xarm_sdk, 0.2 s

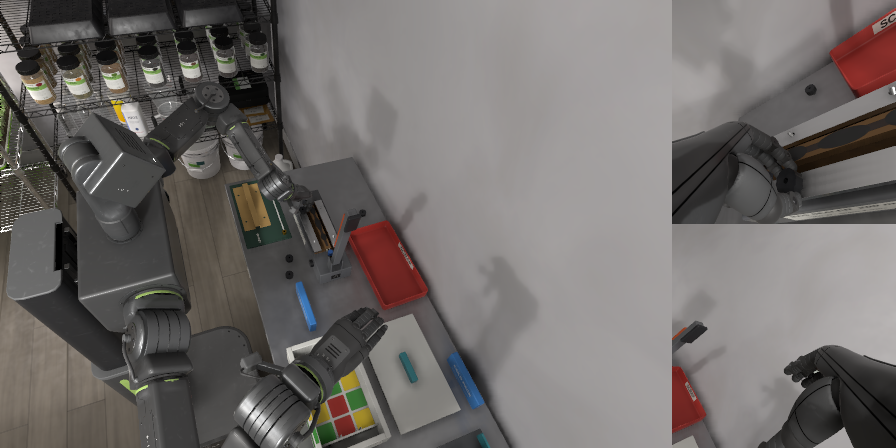R 380 -369 1344, 44 23 -87, 76 41 50, 81, tips 13 -10 103, 18 89 104, 3 90 105, -11 90 102, -24 88 86. L 488 209 934, -1 -2 -100, -92 -40 2, 16, tips 10 -25 104, 20 -53 105, 5 -54 105, -9 -36 47, -18 -35 43. Base. Camera 232 -575 1978, 26 54 -80, 93 -35 7
right.set_servo_cartesian([379.6, -368.7, 1343.7, 150.0, 0.1, 118.0])
right.set_gripper_position(850)
right.move_thumb(12.5, -10.4, 103.3)
right.move_index(17.7, 89.0, 104.3)
right.move_middle(3.3, 89.6, 105.3)
right.move_ring(-10.5, 89.9, 102.2)
right.move_little(-23.7, 87.8, 85.8)
left.set_servo_cartesian([488.4, 209.2, 933.6, 179.1, -0.7, -66.7])
left.set_gripper_position(171)
left.move_thumb(10.4, -24.9, 103.7)
left.move_index(20.4, -53.4, 105.2)
left.move_middle(5.1, -54.0, 105.1)
left.move_ring(-8.6, -35.7, 47.0)
left.move_little(-18.3, -35.1, 43.1)
base.move(0.0, 0.0, 0.0)

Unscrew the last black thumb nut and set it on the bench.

right.set_servo_cartesian([380.5, -369.2, 1343.2, 150.0, 0.1, 118.0])
left.set_servo_cartesian([489.0, 208.6, 934.1, 179.7, -0.1, -44.8])
left.set_gripper_position(28)
left.move_thumb(11.9, -28.4, 102.7)
left.move_index(19.9, -52.0, 104.8)
left.move_middle(5.1, -52.2, 104.6)
left.move_ring(-8.7, -36.2, 46.3)
left.move_little(-17.8, -34.7, 43.1)
